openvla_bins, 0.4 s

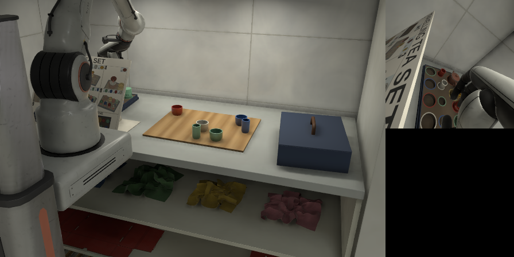R -347 -206 1579, -2 90 44, -72 -32 62, 23, tips 24 35 155, 24 98 156, 9 62 105, -14 57 93, -30 55 84. Base. Camera 580, 0 -92 -40

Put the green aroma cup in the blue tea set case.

187 146 83 128 132 129 44 128 128 128 128 128 128 128 128 128 128 128 128 128 128 128 128 128 128
